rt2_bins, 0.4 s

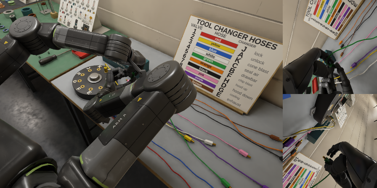R 528 -77 150, 88 -47 0, 47 88 -1, 30, tips 15 24 124, 24 69 125, 6 69 125, -10 41 65, -21 40 59. L 533 -85 165, 9 33 -94, -97 26 0, 8, tips 15 -35 124, 23 -59 126, 6 -57 124, -10 -43 55, -22 -42 51. Base. Camera 53 -390 645, 60 33 -73, 49 -87 0

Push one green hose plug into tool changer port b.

0 107 139 126 128 128 128 174 128 128 128 128 128 128 128 128 128 128 128 129 128 127 129 129 129 147 127 128 126 255 128 126 127 128 128 127 128 128 128 128 128 128 128 128 128 128 128 128
